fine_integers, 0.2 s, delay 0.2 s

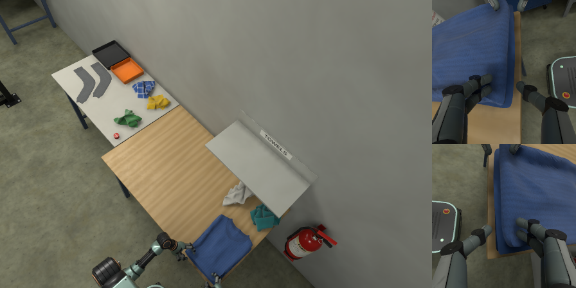R 438 -91 64, 32 55 -78, 93 0 37, 40, tips 0 -29 146, 12 28 146, -12 28 147. L 439 99 65, 32 -55 -78, -93 -1 -38, 40, tips 0 30 145, 12 -27 147, -12 -28 147. Base. Camera 195 -113 1944, 41 30 -86, 72 -69 10
43779,-9117,6370,-18932,-21161,-9859,4047,0,-2944,14574,1151,2788,14632,-1151,2838,14660,43888,9871,6463,18938,-21148,9881,4027,0,2970,14534,1152,-2724,14659,-1151,-2808,14698,0,0,0

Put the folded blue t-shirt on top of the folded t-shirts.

40270,-9112,6619,-18912,-21154,-9870,4403,0,-3123,14574,1151,3003,14632,-1152,3057,14660,40311,9894,6783,18877,-21202,9927,4428,0,3147,14526,1151,-3049,14660,-1152,-3022,14698,7,22,0
